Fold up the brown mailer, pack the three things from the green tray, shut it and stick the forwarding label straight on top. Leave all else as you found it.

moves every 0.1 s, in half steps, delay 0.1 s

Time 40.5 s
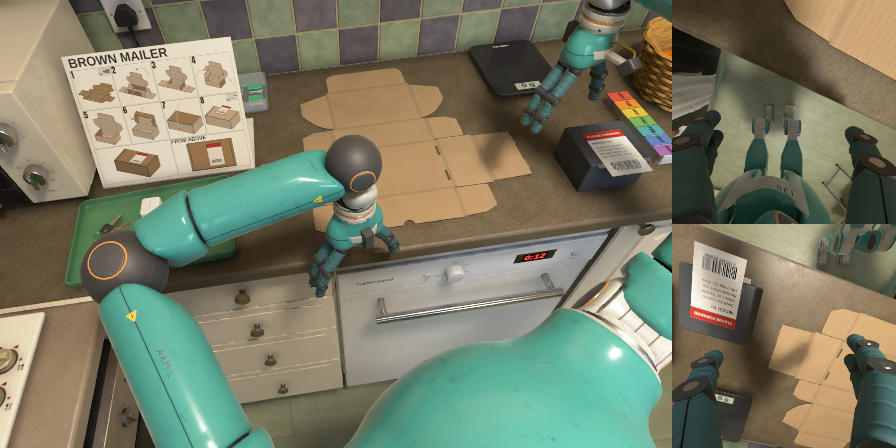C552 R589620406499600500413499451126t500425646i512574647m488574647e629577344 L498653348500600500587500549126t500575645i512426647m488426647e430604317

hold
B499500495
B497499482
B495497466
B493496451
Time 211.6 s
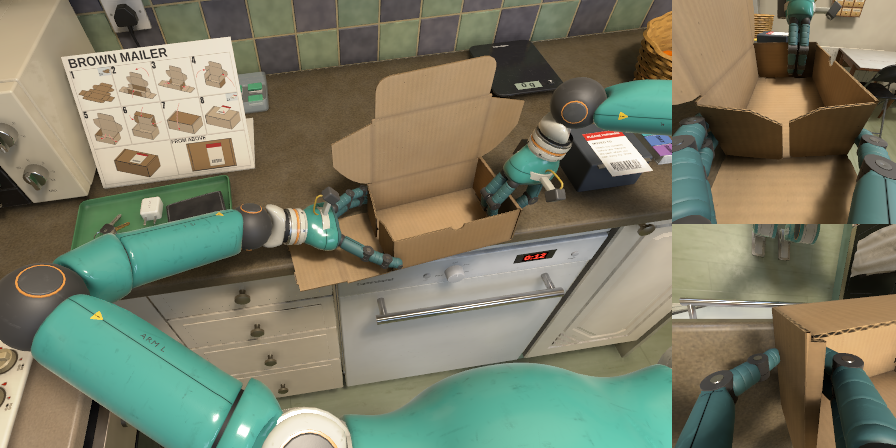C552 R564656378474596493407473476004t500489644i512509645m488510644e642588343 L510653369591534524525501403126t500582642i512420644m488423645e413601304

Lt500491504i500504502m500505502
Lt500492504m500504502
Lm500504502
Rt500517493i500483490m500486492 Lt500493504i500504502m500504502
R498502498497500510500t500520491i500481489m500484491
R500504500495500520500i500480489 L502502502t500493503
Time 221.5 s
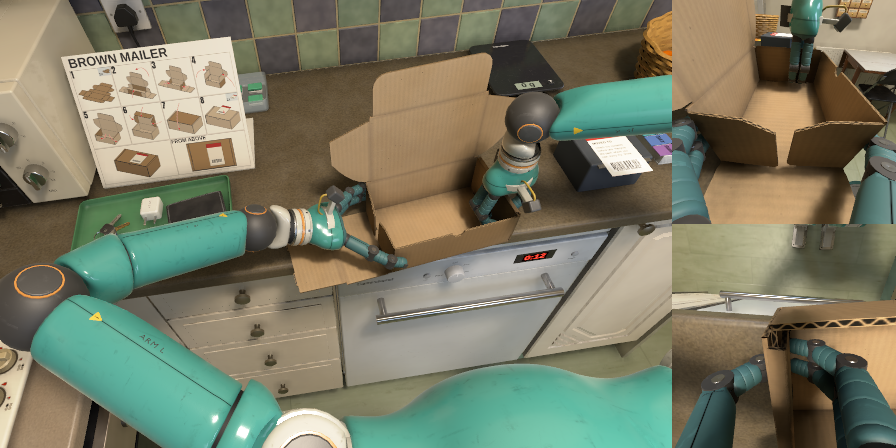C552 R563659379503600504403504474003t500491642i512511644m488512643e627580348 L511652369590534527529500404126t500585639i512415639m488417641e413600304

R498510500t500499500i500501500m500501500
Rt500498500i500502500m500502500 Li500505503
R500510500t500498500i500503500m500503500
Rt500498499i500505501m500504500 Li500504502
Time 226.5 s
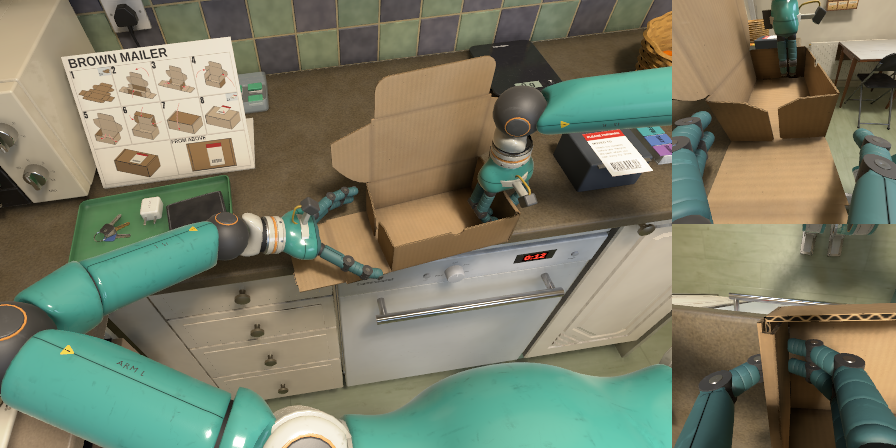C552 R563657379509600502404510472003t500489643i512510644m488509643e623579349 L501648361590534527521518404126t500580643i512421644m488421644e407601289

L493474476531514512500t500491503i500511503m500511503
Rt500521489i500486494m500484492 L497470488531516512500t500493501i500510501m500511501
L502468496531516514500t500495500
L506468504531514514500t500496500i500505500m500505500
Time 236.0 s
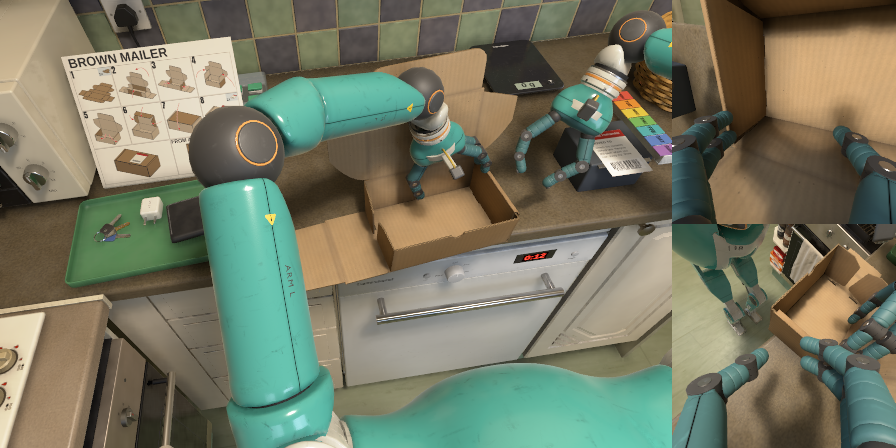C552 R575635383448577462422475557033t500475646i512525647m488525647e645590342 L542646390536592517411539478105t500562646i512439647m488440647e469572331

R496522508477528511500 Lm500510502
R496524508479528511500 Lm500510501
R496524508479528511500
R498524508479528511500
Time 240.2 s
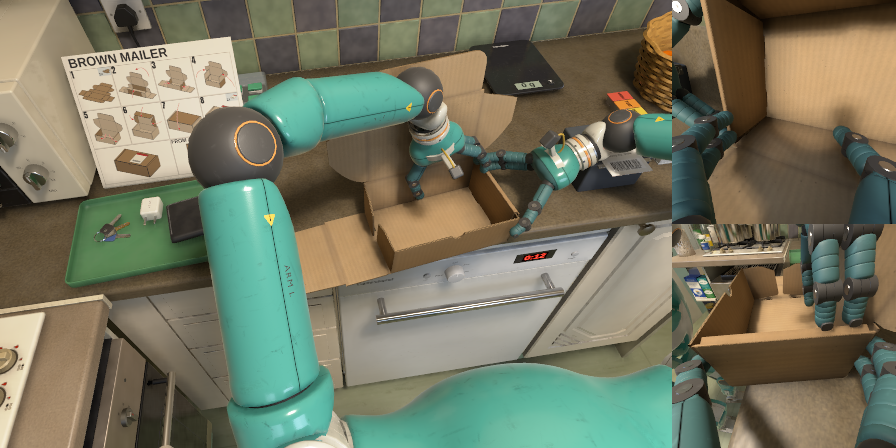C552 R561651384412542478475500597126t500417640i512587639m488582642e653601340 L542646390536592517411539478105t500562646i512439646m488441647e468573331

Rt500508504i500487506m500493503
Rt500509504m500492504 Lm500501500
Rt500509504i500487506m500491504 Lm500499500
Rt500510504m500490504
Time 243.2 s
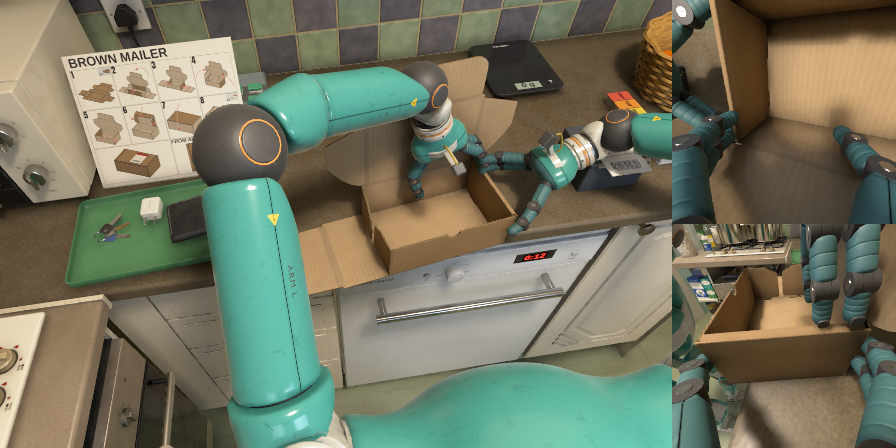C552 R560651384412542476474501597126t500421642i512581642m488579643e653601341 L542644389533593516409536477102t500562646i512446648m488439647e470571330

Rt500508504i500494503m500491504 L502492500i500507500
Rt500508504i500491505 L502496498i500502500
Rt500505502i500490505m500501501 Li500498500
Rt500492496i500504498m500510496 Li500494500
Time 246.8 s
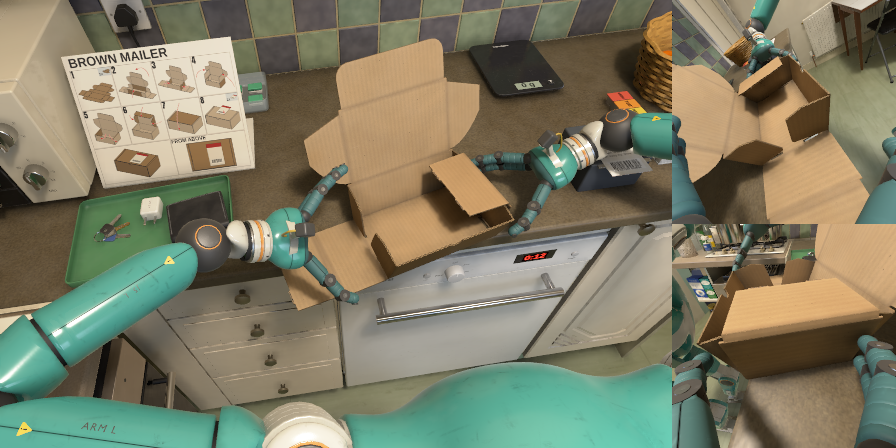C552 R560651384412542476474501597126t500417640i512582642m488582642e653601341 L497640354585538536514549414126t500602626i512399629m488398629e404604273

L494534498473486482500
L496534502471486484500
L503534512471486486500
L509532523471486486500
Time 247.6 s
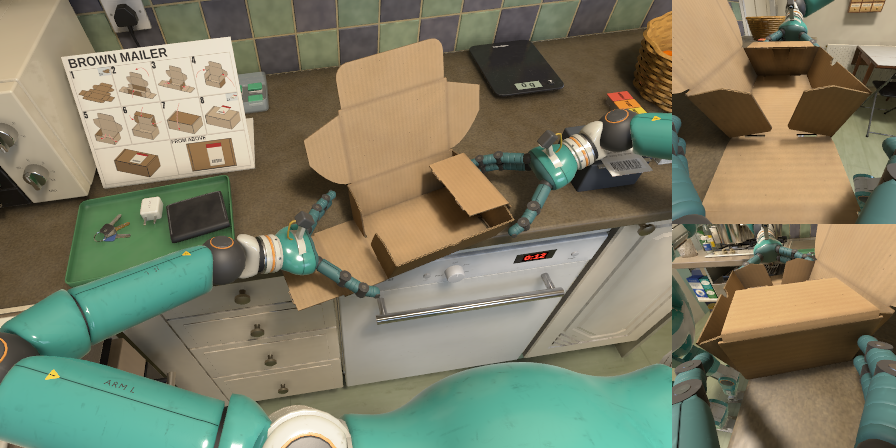C552 R560651384412542476474501597126t500417640i512582642m488582642e653601341 L499653362587534537539502408126t500602626i512399629m488398629e406602288

L502504504
hold
hold
L520502505
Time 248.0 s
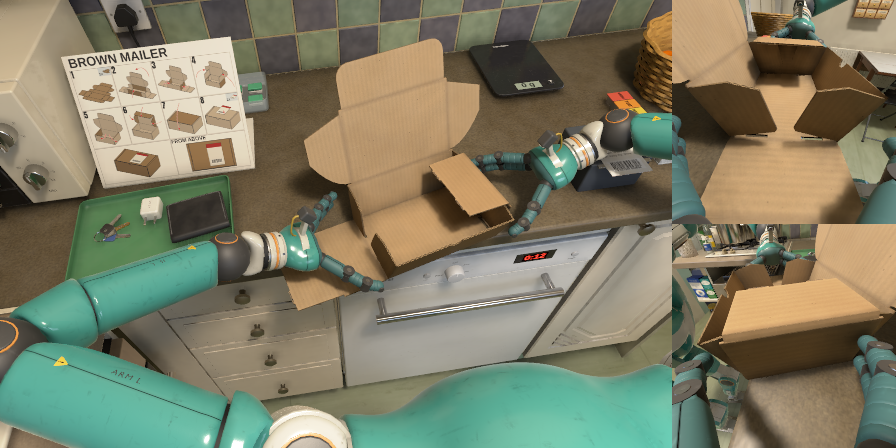C552 R560651384412542476474501597126t500417640i512582642m488582642e653601341 L500654363586534537540500408126t500602626i512399629m488398629e407602289

L541502510
L539502510
L527502510
L514500505
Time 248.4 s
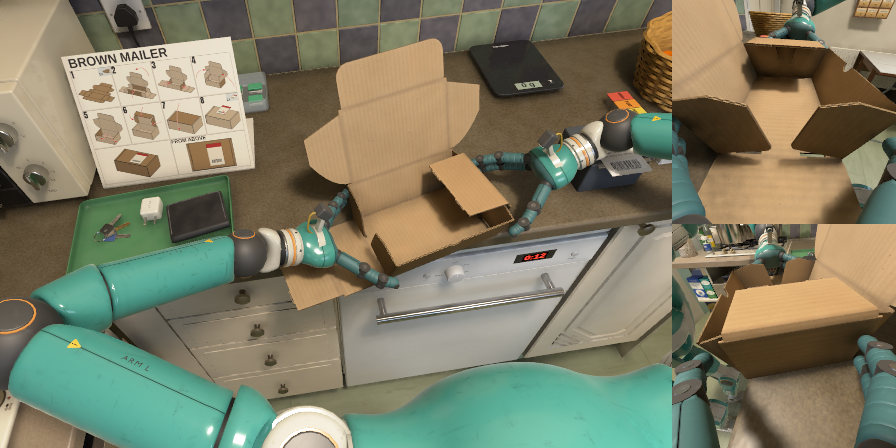C552 R560651384412542476474501597126t500417640i512582642m488582642e653601341 L507654365586534537539500408126t500602626i512399629m488398629e409602296

hold
hold
hold
Lt500492507i500499500m500510505
Lt500488510i500500501m500513508
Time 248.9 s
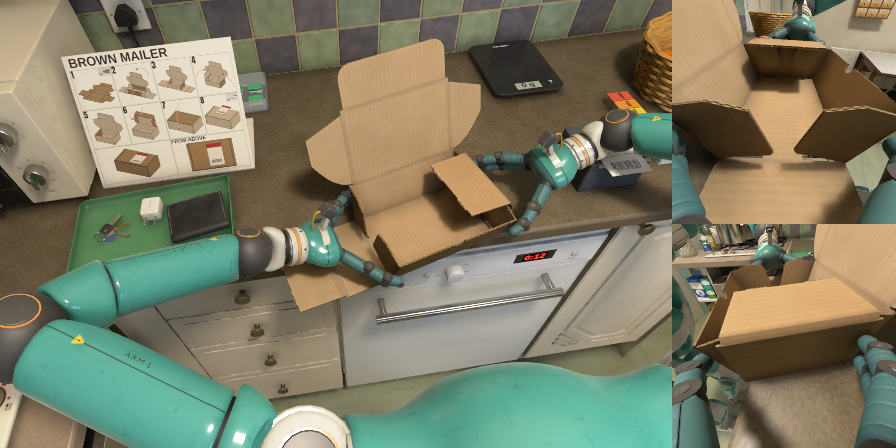C552 R560651384412542476474501597126t500417640i512582642m488582642e653601341 L508654365586534537540500408126t500601626i512398629m488398629e409603296

Lt500488510i500501500
Li500501500m500511507
Lt500498501i500504503m500501500
Lt500488506i500511508m500509504
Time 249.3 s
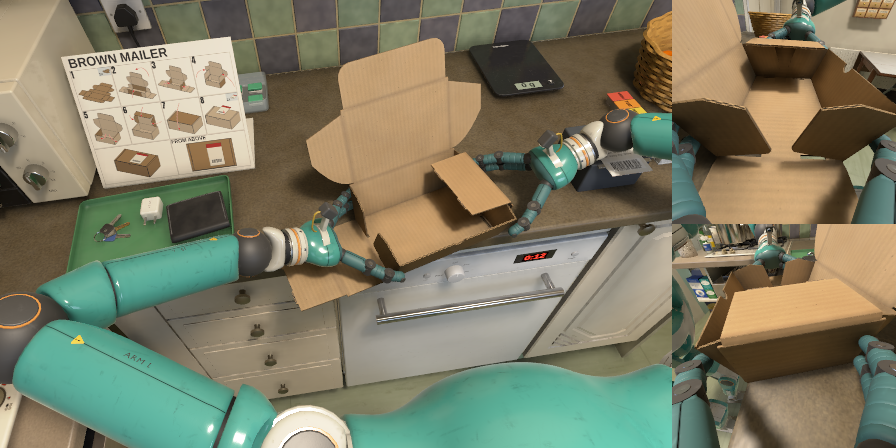C552 R560651384412542476474501597126t500417640i512583642m488582642e653601341 L508654365586534537539500408126t500592634i512399629m488410637e409603296

Ri500498501 L500500500t500477510i500518512m500517508
Lt500474511i500519512m500520509
Ri500497501 Lt500476509i500519510m500521508
L500500500t500476509i500518507m500525509
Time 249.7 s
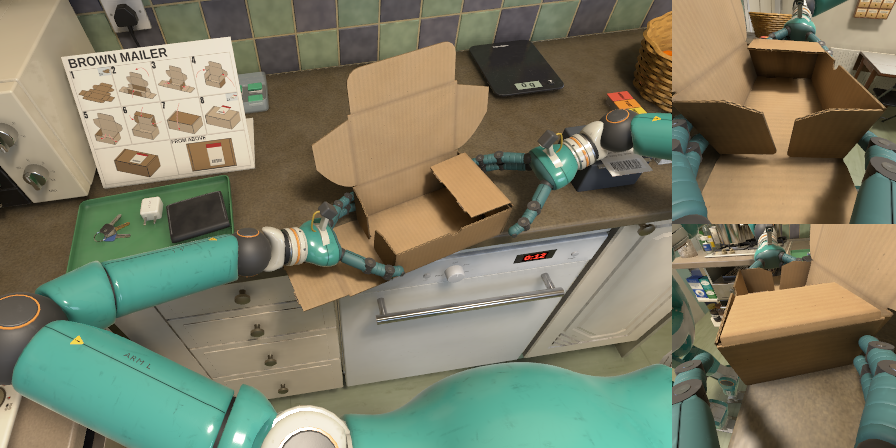C552 R560651384412542476474501597126t500417640i512583642m488582642e653601341 L508654365586534537539500408126t500578641i512413639m488418641e409602296

Lt500477508m500525509
Lt500476508m500527509
L500500500t500474508i500510504m500529509
L500500500t500479507i500506503m500522508
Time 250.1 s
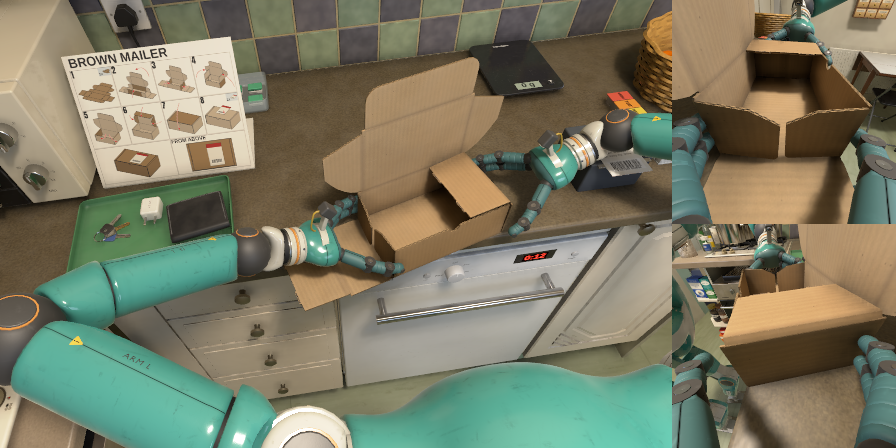C552 R560651384412542476474501597126t500417640i512583642m488582642e653601341 L507654365586534537539500408126t500577643i512420642m488421643e409602296

Ri500497501 L500500500t500486505i500500501m500516506
L498500498t500493503i500495498m500512505
Lt500497501i500494496m500510504
L498500500t500499500i500493496m500508504
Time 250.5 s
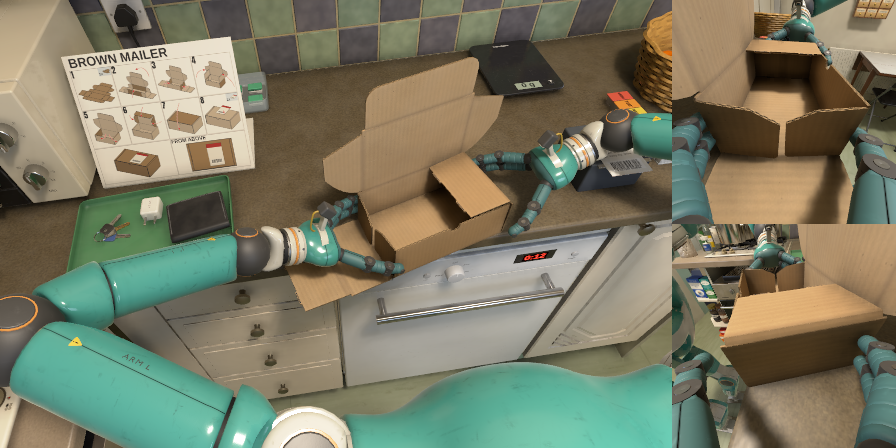C552 R560651384412542476474501597126t500417640i512581642m488582642e653601341 L507654364586534537539500408126t500578644i512417641m488421643e408602295

Ri500498501 L498498498t500501499i500500499m500505502
Ri500499501 Lt500501500i500501501m500503502
L500498498i500501501m500503501
Lt500499501i500501501m500502501
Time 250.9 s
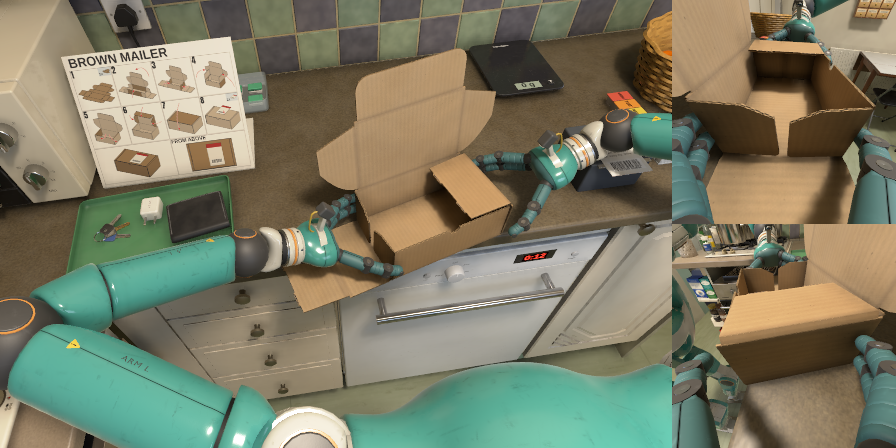C552 R560651384412542476474501597126t500417640i512580643m488582642e653601341 L507653364586534537540500408126t500583641i512414639m488419642e408602294

Ri500501500 Lt500498501m500502501
Li500501501m500502501
Lt500498501m500502501
Lt500497501i500502501m500503501
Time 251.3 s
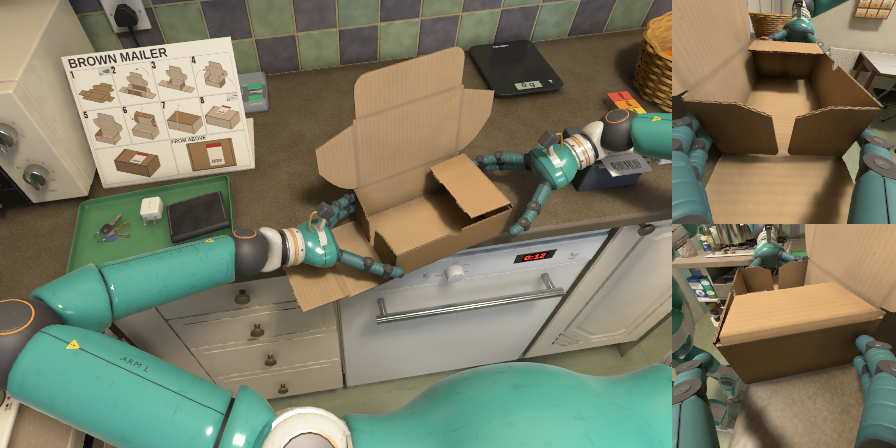C552 R560651384412542476474501597126t500417640i512581643m488582642e653601341 L507653364586534537540500408126t500584641i512412638m488417642e408602294

hold
Ri500501500 Li500504502
Lt500495503i500507504m500505503
Rt500504503i500493504m500493504 L500500500t500489505i500513506m500510504
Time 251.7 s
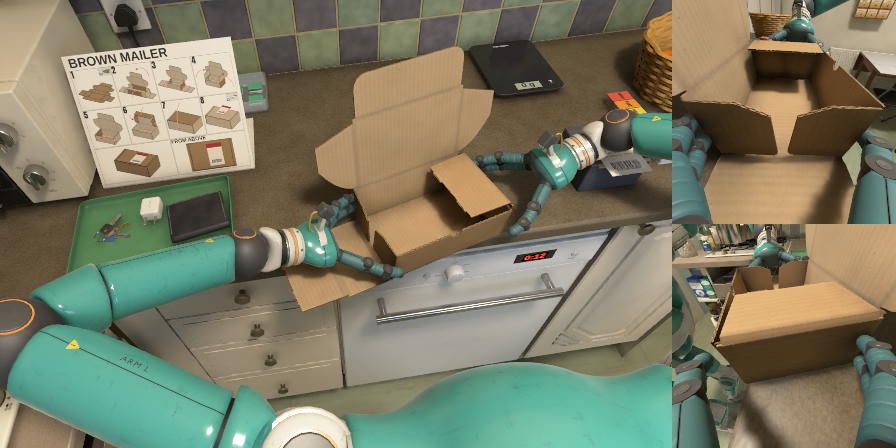C552 R560651384412542476474501597126t500417640i512582642m488582642e653601341 L507653364586534537540500408126t500584640i512412638m488417641e408602294

Rt500509505i500485504m500487504 Lt500478508i500521509m500518507
Rt500510505i500485504m500487504 Lt500469509i500527509m500525508
Rt500509502m500490501 Lt500472508m500523507
Rt500506501i500488502m500487501 Lt500469508i500523507m500525507
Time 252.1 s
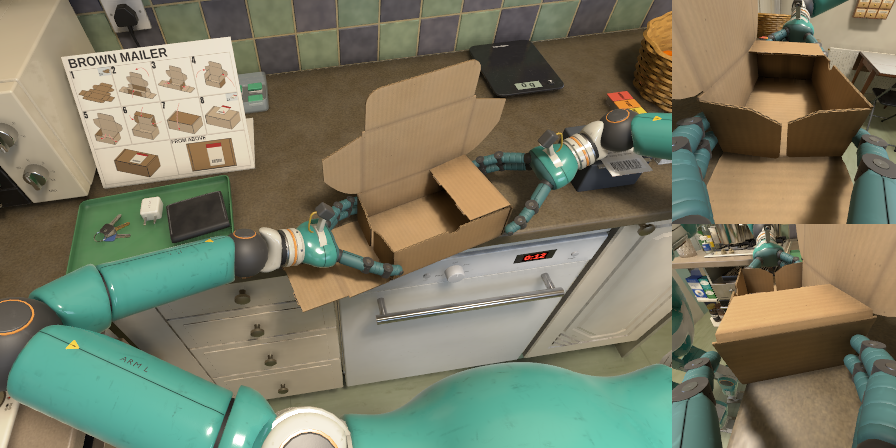C552 R561651384412542477475501597126t500426645i512574645m488570646e653601341 L507653364586534537539500408126t500578643i512423643m488423644e408602294

Rt500505500i500483502m500488500 Lt500477507i500517506m500518506
Rt500507500i500483502m500488500 Lt500485506i500511505m500512505
Rt500510500i500483502m500489500 L500498502t500491504i500506503m500507503
Rt500501500i500483502m500488500 Lt500493503i500502501m500505502
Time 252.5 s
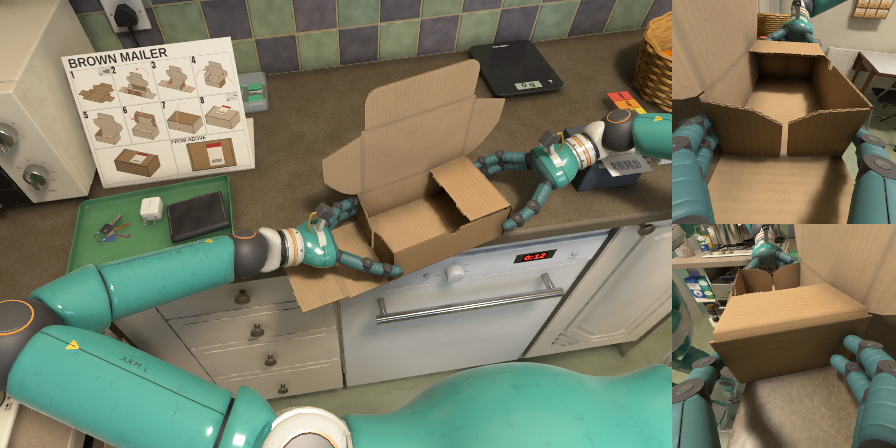C552 R561651385412542477476501597110t500434646i512567645m488555647e653601340 L506653364586534537539500408126t500580643i512423644m488423645e408602294

Rt500494500i500483502m500488500 Lt500494502i500500501m500503501
Ri500483502m500495500 Lt500495502i500499500m500502501
Ri500483502m500495500 Lt500495502i500498499m500502501
Ri500484501 Lt500496502m500502501
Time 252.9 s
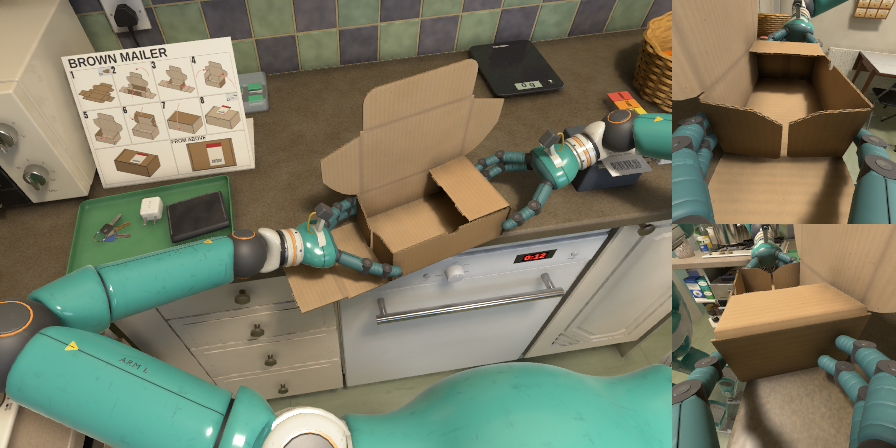C552 R561651385412542478476501597105t500429645i512558645m488544647e653601340 L506653364586534537539500408126t500581642i512420643m488422644e408602294

Ri500485501 Li500499499
Rt500506501i500496501m500498500 Lt500494503i500502501m500506503
Rt500523502i500488501m500489499 Lt500490505i500506503m500508504
Rt500535502i500479500m500480497 Lt500486506i500510504m500512504
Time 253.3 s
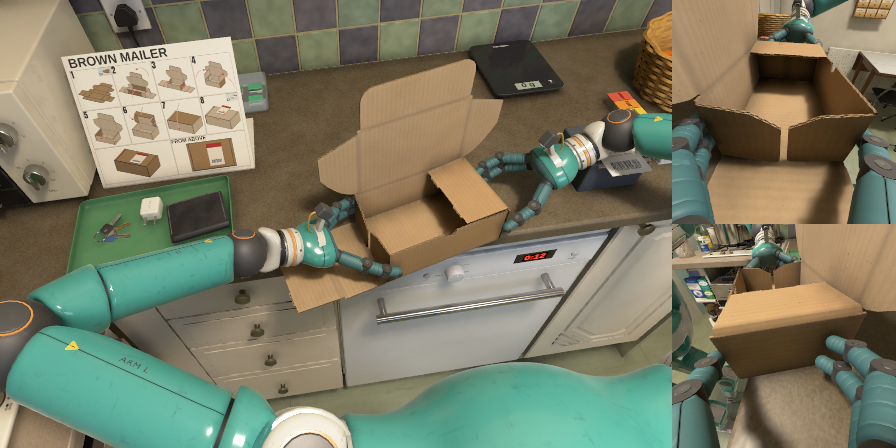C552 R561651384412542477475501597099t500431646i512553646m488541647e653601341 L506653364586534537539500408126t500581642i512419642m488421644e408602294

Rt500538500i500472499m500477496 Lt500484506i500512505m500514505
Lt500487505
Rt500529493i500472495m500482495 Lt500487505i500514506m500516507
R500498500i500474495m500487497 Li500515506m500517507
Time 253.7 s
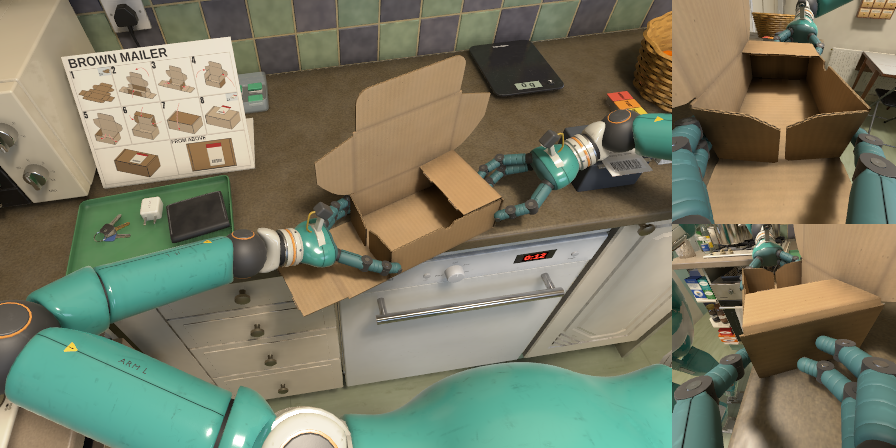C552 R561651384412542477475501597052t500460648i512540646m488518643e653601340 L506653364585534539542500409126t500578644i512419642m488420643e408602293

R512490505t500521493i500473495m500487498 L506500498t500488504
R523484509t500510497i500480498m500494502 Lt500490503i500512505m500511504
R527484510t500501500i500488500m500498503 Lt500488504i500504502m500509503
R529482514t500494502i500497502m500500503 Lt500496501i500498500m500502500
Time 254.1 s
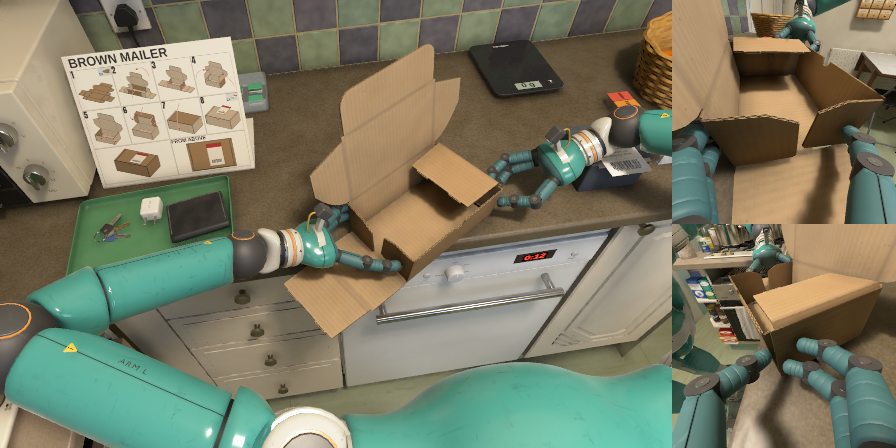C552 R565649386412542477475501597014t500480642i512516643m488505642e654601339 L506653364586534538540500408119t500568647i512431647m488433648e408602294

R531480514502498500500t500492503i500513503m500523504 Lt500506498i500496499m500493498
R531470510508496502500t500485502i500522502m500531503 Lt500514495i500493498m500488496
R520472505510496503500t500483501i500524501m500529502 Lt500513495i500493497m500488495
R508486500m500519500 Lm500493497
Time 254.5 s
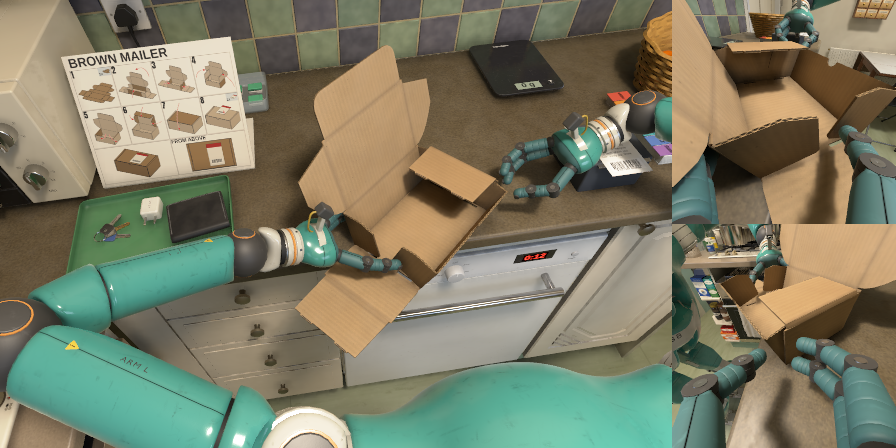C552 R571643388412542477473497596044t500467645i512529646m488527647e656600337 L506653364586534537540500408126t500575645i512425646m488426646e408602294

Ri500508500m500510500
hold
hold
R510480499508496502500
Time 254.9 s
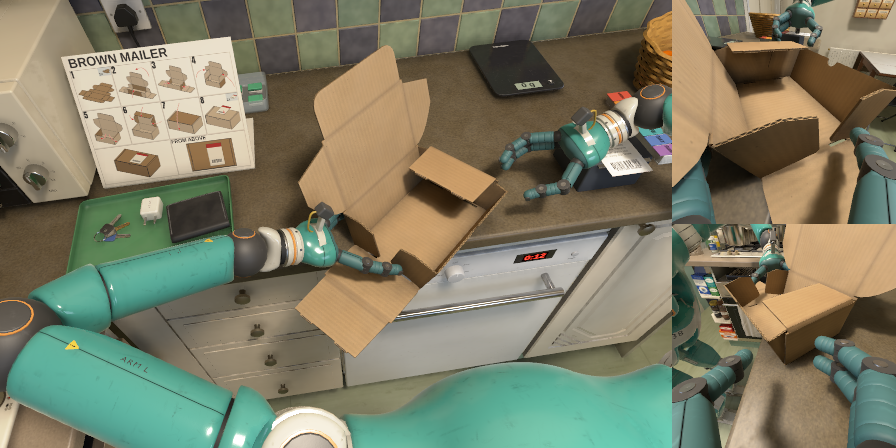C552 R572642388412542477472495596066t500458645i512540646m488540647e656600337 L506653364586534537540500408126t500579643i512422644m488421644e408602294

R520458499516490505500
R526440496524488507500
R526436494535484510500
R518458495557472517500
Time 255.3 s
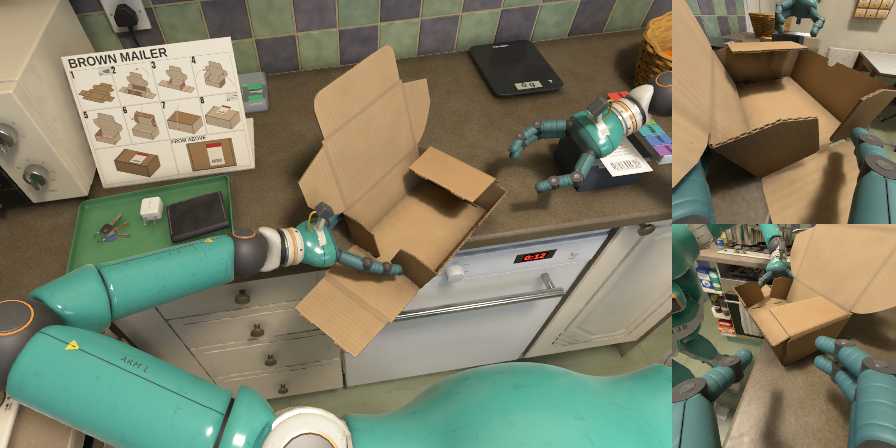C552 R576632388412542476466480592066t500458645i512541646m488541647e659599333 L506653364586534537539500408126t500579643i512422644m488421644e408602294

R506486498581460521500
R500500502592456525500
R498502502594454526500e500504502
R500500500594454526500
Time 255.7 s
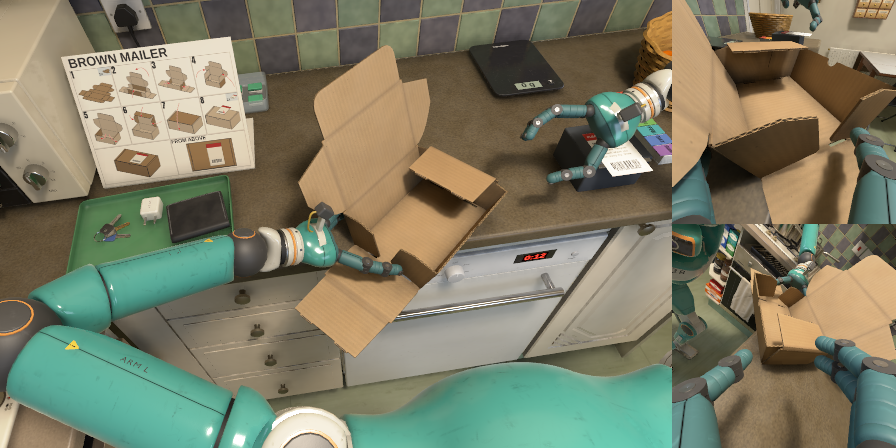C552 R578629387412542476452428549066t500458645i512541646m488541647e659601333 L506653364586534537540500408126t500579643i512422644m488421644e408602294

R500500500594454526500
R500502500596454526500
R500500500596454526500
R500500500594456526500
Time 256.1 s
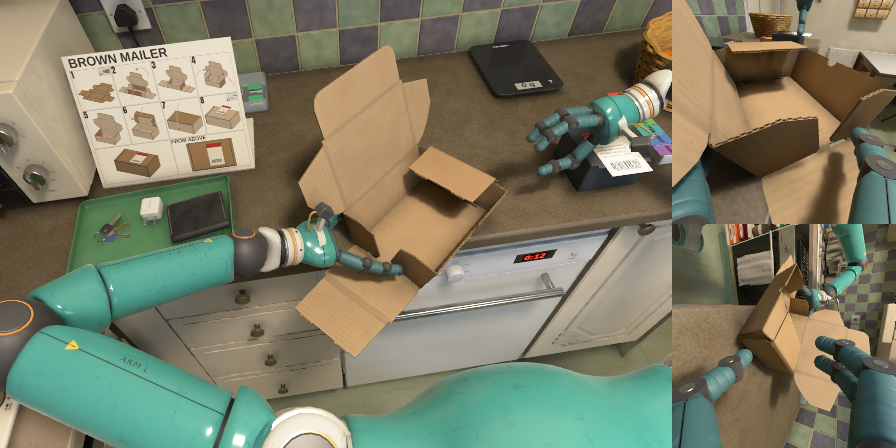C552 R578629387413542476465411471066t500458645i512541646m488541647e660603333 L506653364586534537540500408126t500579643i512422644m488421644e408602294

R500500500592456527500
R500500500594454526500e502504498
R500500500596454526500
R500498500596454526500
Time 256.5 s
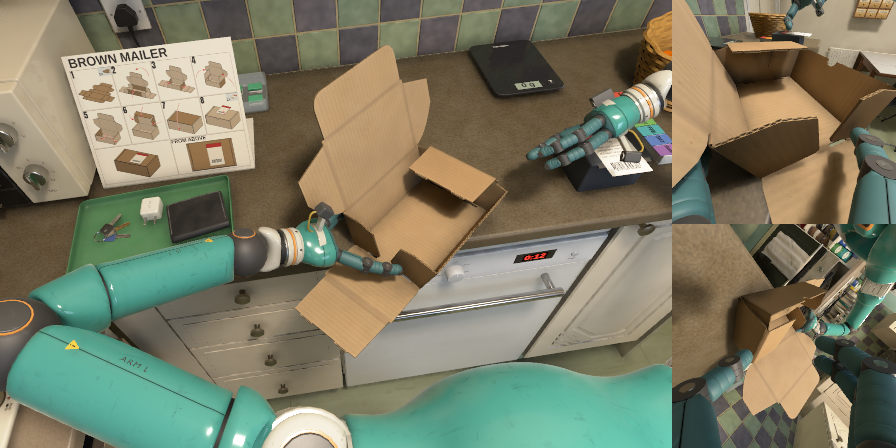C552 R578629387412542476501452413066t500458645i512541646m488541647e661605333 L506653364586534537540500408126t500579643i512422644m488421644e408602294

R500500500594454526500
R500500500594456526500
R500500500594456526500e502506500
R500500500594454526500
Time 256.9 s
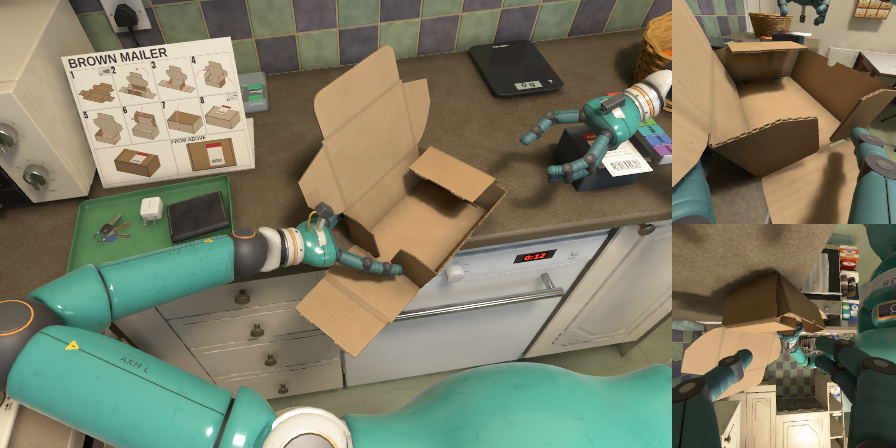C552 R578629387412542476536524410066t500458645i512541646m488541647e661607334 L506653364586534537540500408126t500579643i512422644m488421644e408602294

R498500500594454526500
R500500500596456526500
R500500500590458523500
R492502506567474508500e500496498
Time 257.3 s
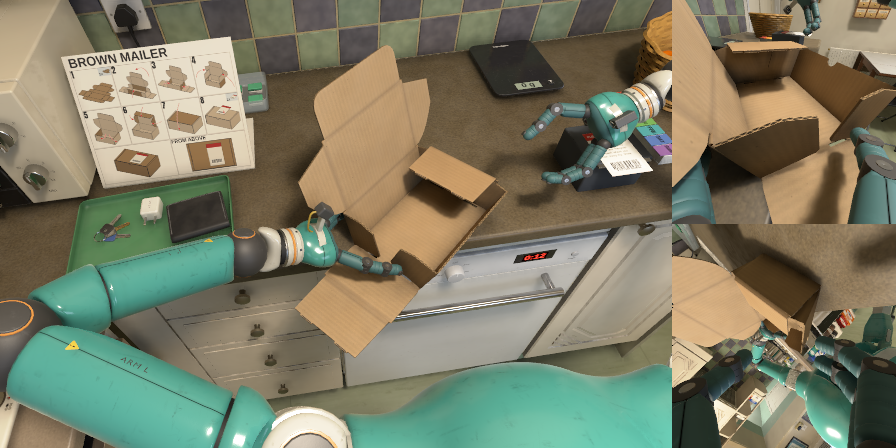C552 R578629387413542476548580465066t500458645i512541646m488541647e662610334 L506653364586534537540500408126t500579643i512422644m488421644e408602294

R485506513542494496500
R483508513531502490500
R483508513529504488500
R483506515531504486500
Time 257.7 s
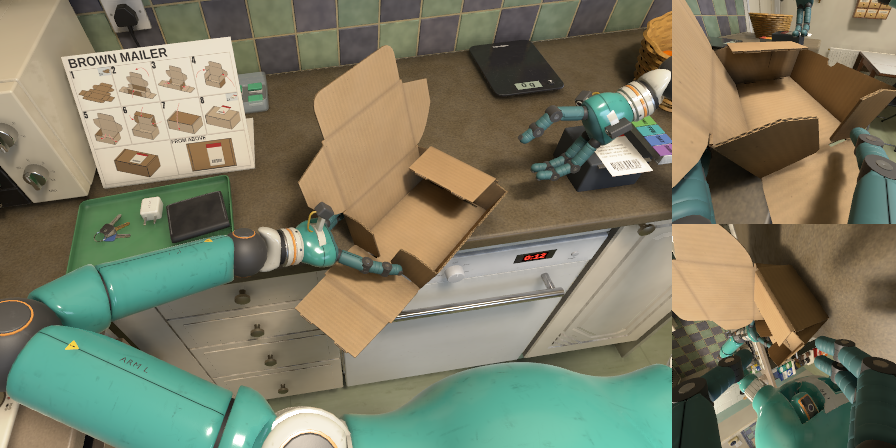C552 R575631390415552486552585496066t500458645i512541646m488541647e662608333 L506653364586534537540500408126t500579643i512422644m488421644e408602294

R483508515531504486500
R483510513529504488500
R483510513529504488500
R483510513529504488500
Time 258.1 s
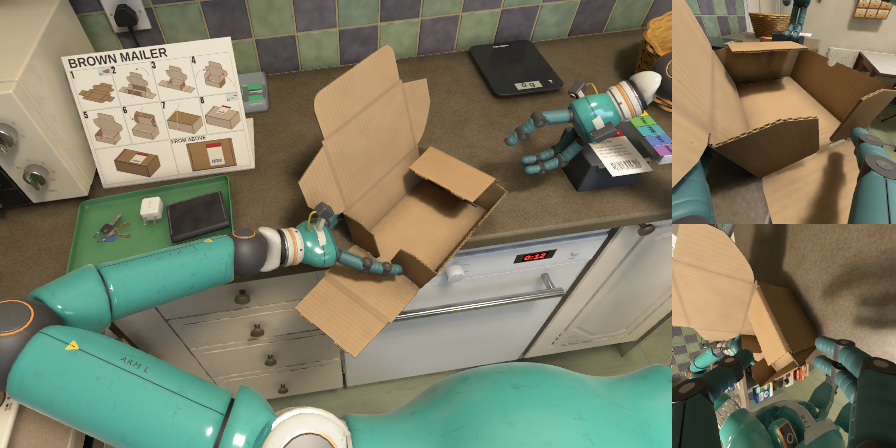C552 R571633394421561502561578514066t500458645i512541646m488541647e662606333 L506653364586534537540500408126t500579643i512422644m488421644e408602294

R483508513529504488500
R483508513529504488500
R485508513527504488500
R490506509518502493500
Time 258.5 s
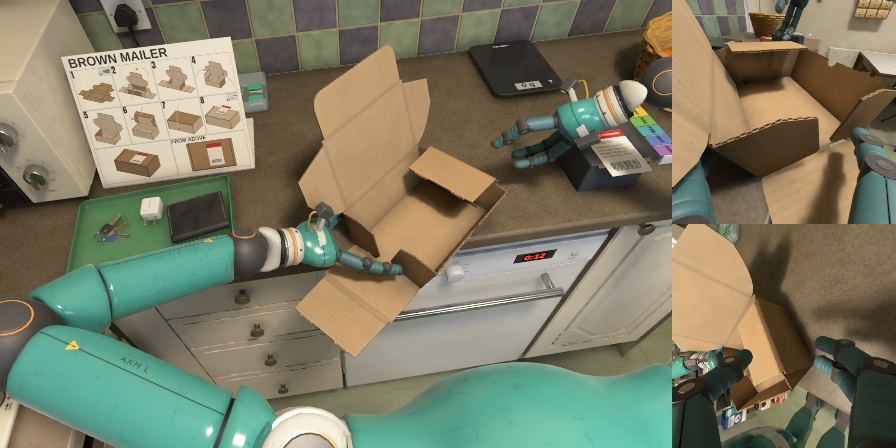C552 R567635397427566519568567529066t500458645i512541646m488541647e661605333 L506653364586534537540500408126t500579643i512422644m488421644e408602294

R496502502
hold
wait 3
R502500498
hold
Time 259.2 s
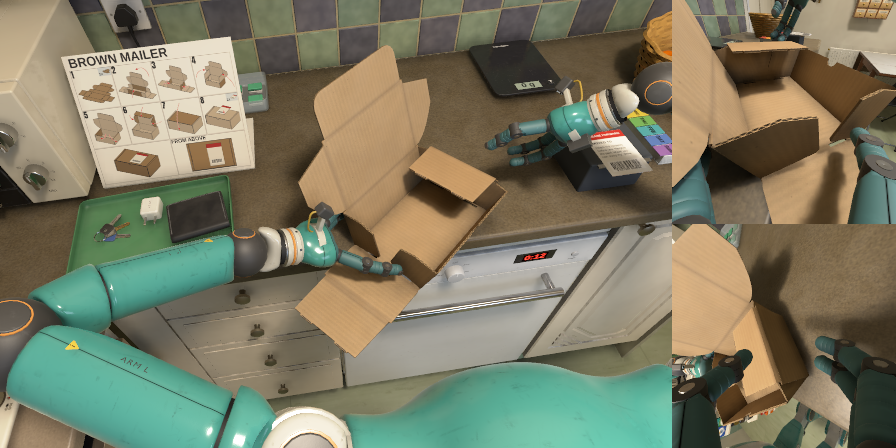C552 R566635398429566522570564532066t500458645i512541646m488541647e661605332 L506653364586534537540500408126t500579643i512422644m488421644e408602294

hold
hold
R467478486499500484500t500503500i500498500m500498500e475476522 L483500487t500506497i500494497m500495497
R434458470500500468500t500513499i500491500m500491499 L466498472t500514490i500486491m500486490
R420452463502500460500t500505500i500496500m500497500 L456496469t500522483i500477485m500477485
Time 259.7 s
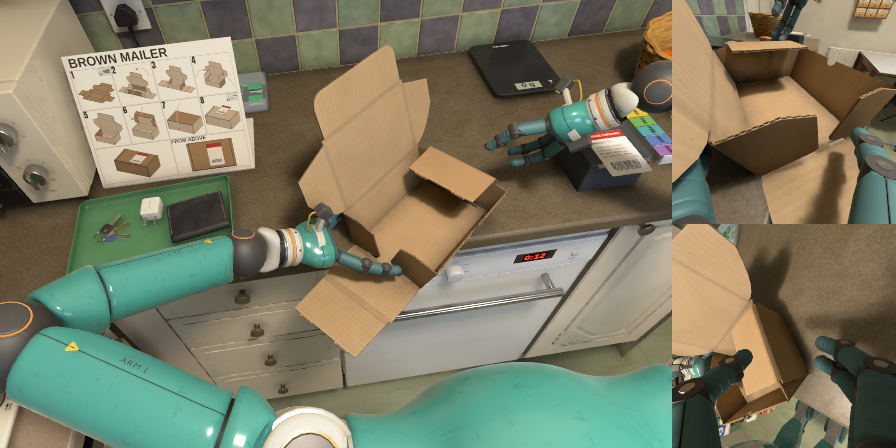C552 R562632396434572522575559532064t500459645i512540646m488540647e656600337 L504653362586534537540500408126t500582641i512419642m488419643e407602289

R422462463500500460500t500514498i500488499m500489499 L457496477500504500500t500517486
R424474460500500462500t500495501i500502500m500502500 L457498489500510500500m500489492
R421488459500500462500t500494501e392442544 L456498499500516500500
R419498457498500462500t500492501e384442535 L452496507500520502500
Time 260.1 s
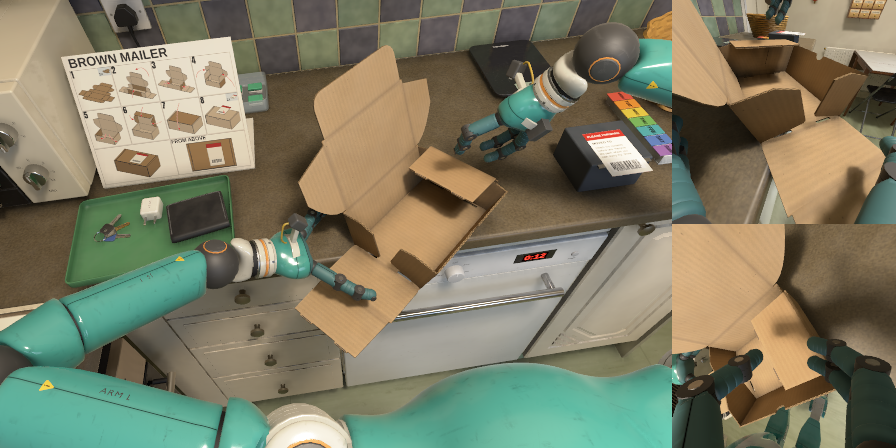C552 R545626387458588522589534531050t500467645i512533646m488534646e635589349 L494652358588534533535500406126t500601626i512398629m488398629e405603281

R417506453500498462500 L449494513500522502500
R421516455500498464500 L451494515502524500500
R427522458500500466500 L455494515502522500500
R444540467498500474500 L475496510500512500500
